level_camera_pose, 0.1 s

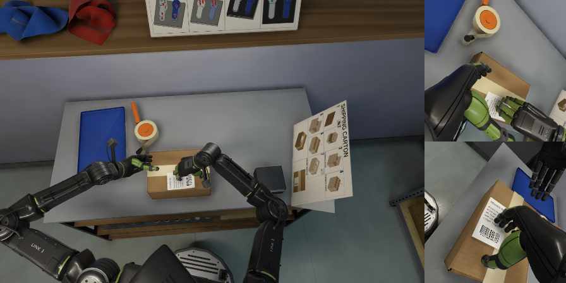R -78 1102 375, 13 99 2, -99 13 -3, 72, tips 15 7 124, 21 95 125, 4 93 125, -13 87 122, -26 83 111. L -217 1008 399, 92 38 9, 36 -72 -59, 96, tips 15 26 115, 21 -120 115, 4 -121 116, -12 -121 113, -28 -116 93. Base. Camera 1237, 1 90 44, 100 -1 0
R480775344513599502401513497072t500500500i500500500m500500500r500500500l500500500 L446752350592538509536428441096t500500500i500500500m500500500r500500500l500500500 B500500500

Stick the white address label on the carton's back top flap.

R481778343516599501401516497066i501494501m500493502r500499500l500503499 L446752350592539509536428441096t500501500i500499500r500500499l500498499
